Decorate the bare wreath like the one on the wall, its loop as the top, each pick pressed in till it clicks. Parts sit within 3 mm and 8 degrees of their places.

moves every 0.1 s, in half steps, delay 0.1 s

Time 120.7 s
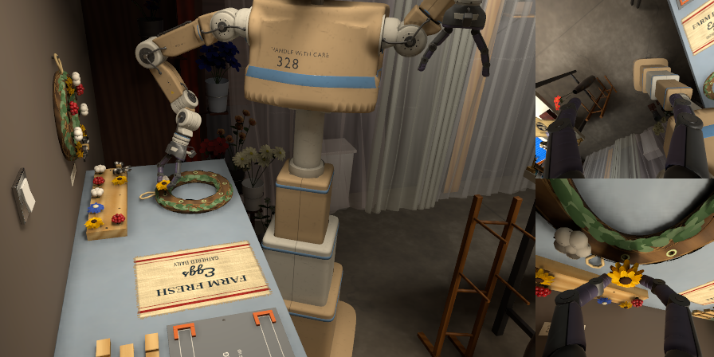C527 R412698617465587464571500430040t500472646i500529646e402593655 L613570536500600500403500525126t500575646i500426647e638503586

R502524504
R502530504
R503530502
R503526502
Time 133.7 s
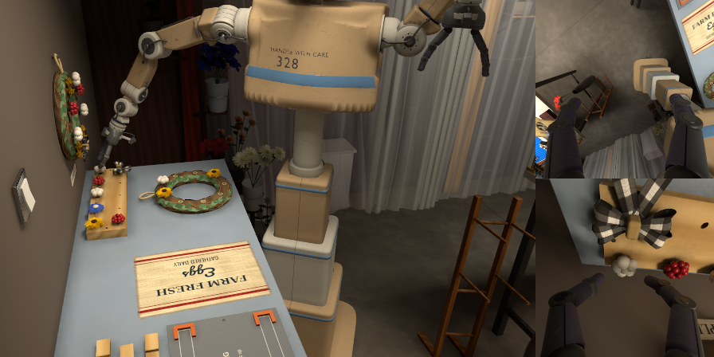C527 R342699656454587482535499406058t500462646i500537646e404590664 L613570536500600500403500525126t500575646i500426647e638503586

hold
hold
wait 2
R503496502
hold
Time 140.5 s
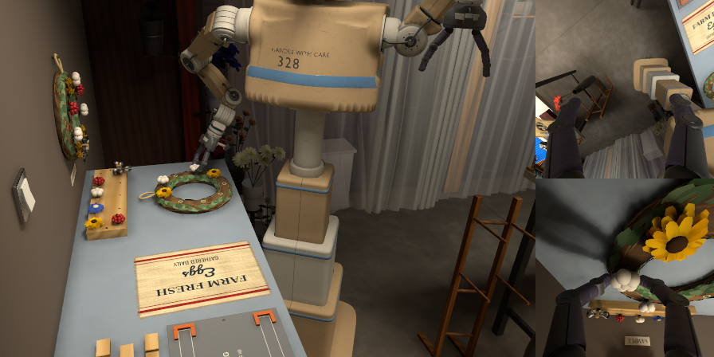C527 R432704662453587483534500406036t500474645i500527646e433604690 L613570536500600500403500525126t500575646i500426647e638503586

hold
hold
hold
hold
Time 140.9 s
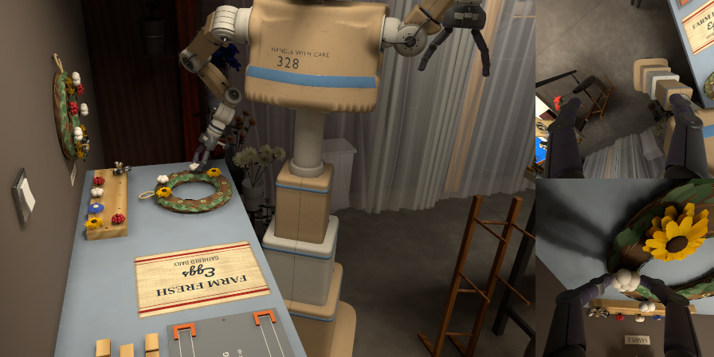C527 R432703662453587483535501406036t500474645i500527646e433604690 L613570536500600500403500525126t500575646i500426647e638503586

R500502500t500516495i500476492
Rt500499500i500499500
R500484500t500498500i500502500
R497464501t500497500i500504500
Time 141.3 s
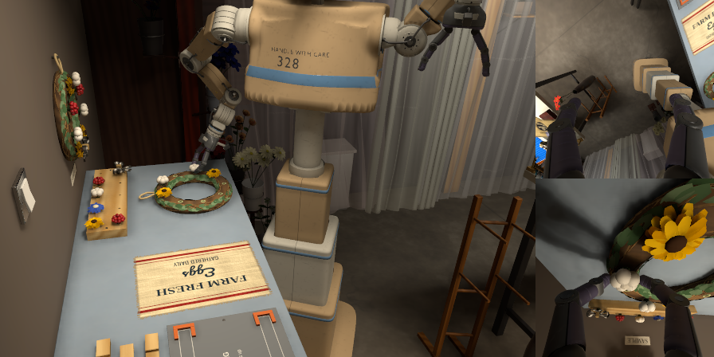C527 R432704662453587483534500406040t500472646i500528646e433604690 L613570536500600500403500525126t500575646i500426647e638503586

R484456496t500493500i500508500
R466462487t500492500
R439476482
R416490473
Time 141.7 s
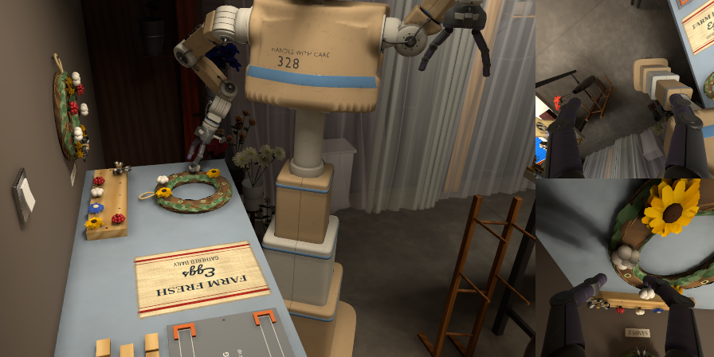C527 R427696660453587483534500406054t500465645i500535646e428599689 L614570536500600500403500525126t500575646i500426647e638503586

R405498469
R400500469
R399498468
R402496470
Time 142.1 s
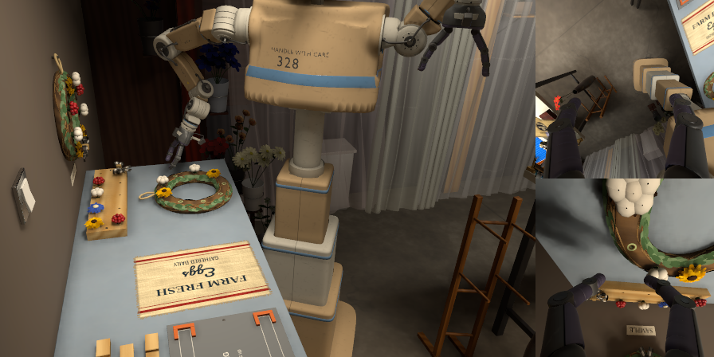C527 R407696653453586483535500406057t500463645i500536646e412590679 L613570536500600500403500525126t500575646i500426647e638503586

R400496469
R402496470
R400496469
R400496469
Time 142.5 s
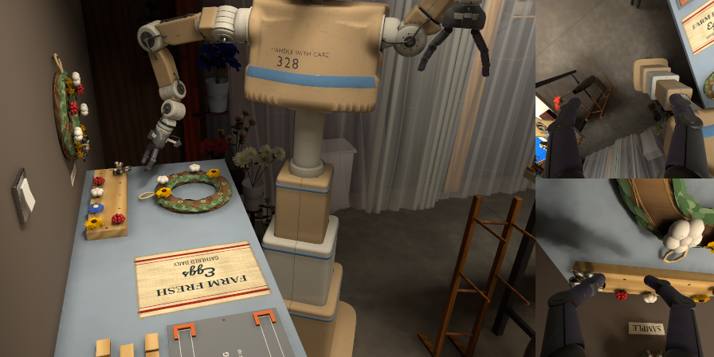C527 R385696646453586483535500406057t500463645i500536646e402581667 L613570536500600500403500525126t500575646i500426647e638503586

R400496469
R400496469
R406496472
R409498474500500500500
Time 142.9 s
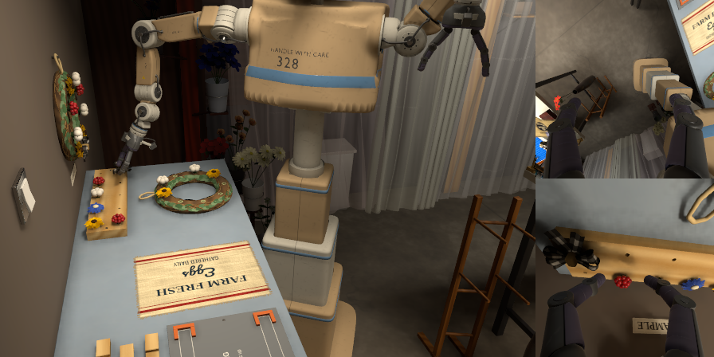C527 R363696639453587483535500406057t500463645i500536646e399579661 L613570536500600500403500525126t500575646i500426647e638503586

R428506477
R445514483
R468528491
R489534496
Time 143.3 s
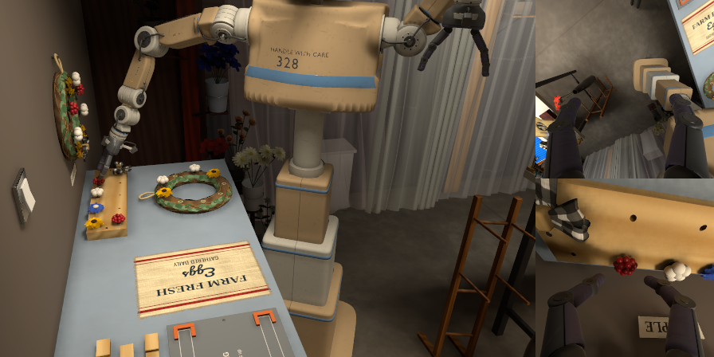C527 R348699634453587483535500406057t500463645i500536646e401585661 L613570536500600500403500525126t500575646i500426647e638503586

R500522500
hold
hold
hold
hold
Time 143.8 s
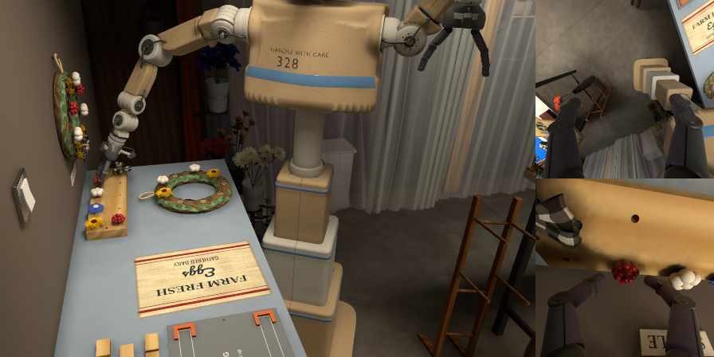C527 R347703634453587483535500406057t500463645i500536646e404593661 L613570536500600500403500525126t500575646i500426647e638503586

R503496502
hold
R503494502
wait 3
R502508501t500511500i500488500
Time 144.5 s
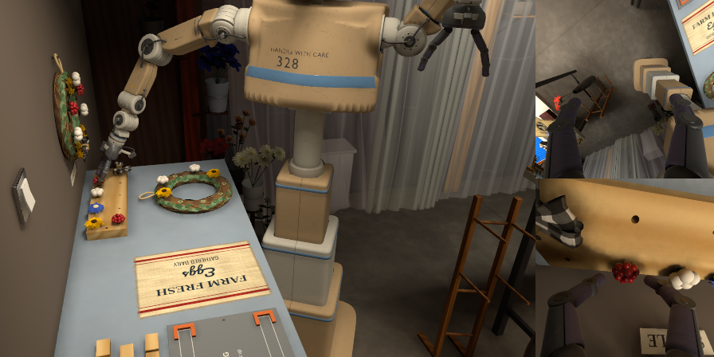C527 R348703634453587483535500406057t500463645i500536646e404592661 L613570536500600500403500525126t500575646i500426647e638503586

R504516500
R504512500t500511500i500488500
Rt500502500i500495499
Rt500513496i500479493
